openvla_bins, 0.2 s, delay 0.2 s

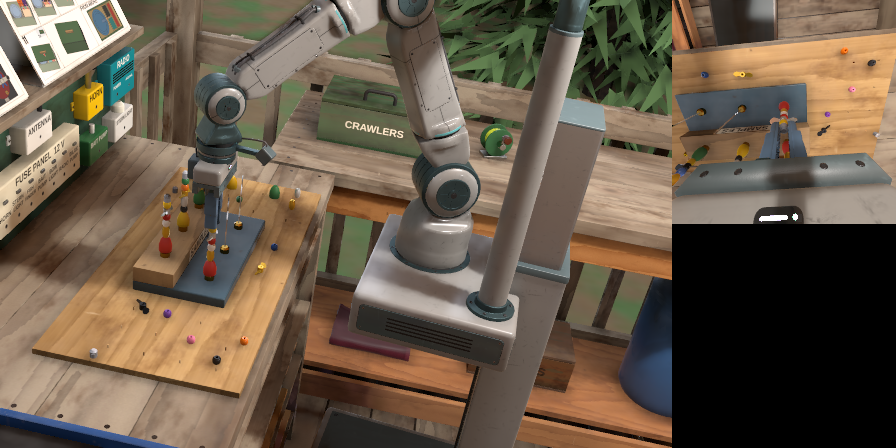R -216 -9 1424, -13 87 48, -16 46 -87, 11. Base. Camera 865, 14 -87 -48

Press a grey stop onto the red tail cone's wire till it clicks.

128 128 128 128 128 128 65 128 128 128
